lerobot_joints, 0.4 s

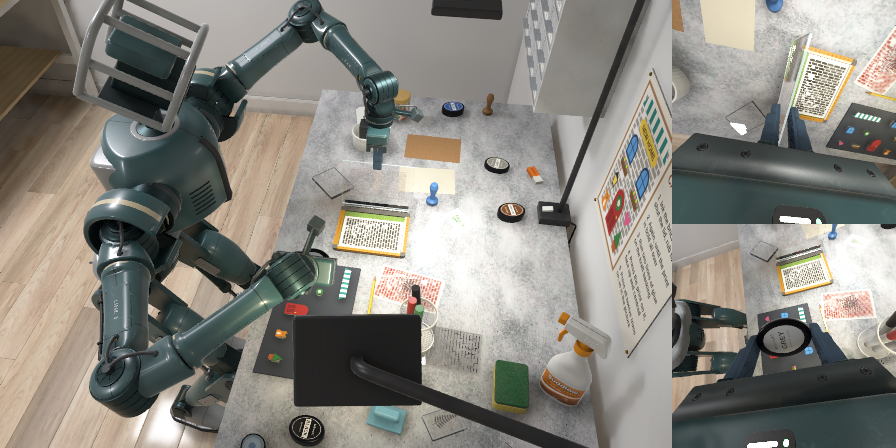R joints 92 69 -74 112 -50 74 -47, 396 -179 211, -1 71 -70, 100 1 -1, 69. L joints 124 39 -117 97 -64 82 51, 472 191 166, 1 -2 -100, 3 -100 2, 12. Torso joints 271. Base. Camera 590 -864 1086, -14 67 -73, 98 19 -2
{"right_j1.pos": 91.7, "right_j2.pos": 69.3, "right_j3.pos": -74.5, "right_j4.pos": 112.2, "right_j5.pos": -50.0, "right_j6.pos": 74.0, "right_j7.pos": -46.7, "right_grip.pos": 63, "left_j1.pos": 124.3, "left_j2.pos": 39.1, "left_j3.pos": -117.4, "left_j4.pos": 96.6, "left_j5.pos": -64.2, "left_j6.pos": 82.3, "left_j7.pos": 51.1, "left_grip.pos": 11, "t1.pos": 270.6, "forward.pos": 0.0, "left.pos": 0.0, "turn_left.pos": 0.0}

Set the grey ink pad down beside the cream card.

{"right_j1.pos": 91.7, "right_j2.pos": 69.3, "right_j3.pos": -74.5, "right_j4.pos": 112.2, "right_j5.pos": -50.1, "right_j6.pos": 74.0, "right_j7.pos": -46.7, "right_grip.pos": 56, "left_j1.pos": 121.5, "left_j2.pos": 54.3, "left_j3.pos": -116.1, "left_j4.pos": 97.2, "left_j5.pos": -58.7, "left_j6.pos": 76.7, "left_j7.pos": 38.3, "left_grip.pos": 11, "t1.pos": 270.6, "forward.pos": 0.0, "left.pos": 0.1, "turn_left.pos": 0.0}
